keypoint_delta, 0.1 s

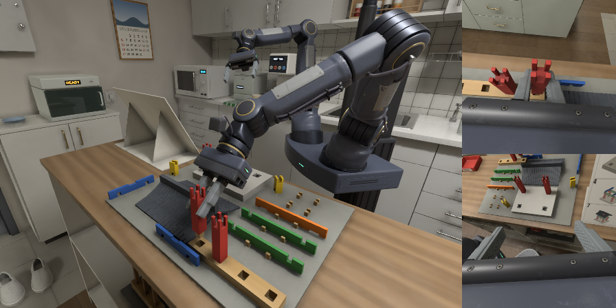R 34 67 975, -17 65 -74, -91 19 38, 110. L -63 269 372, -49 66 -57, -76 0 65, 21. Base. Camera 1269, 0 38 92, 100 -1 0

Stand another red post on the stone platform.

R500500500 L500495502516501486484501514 B500500500
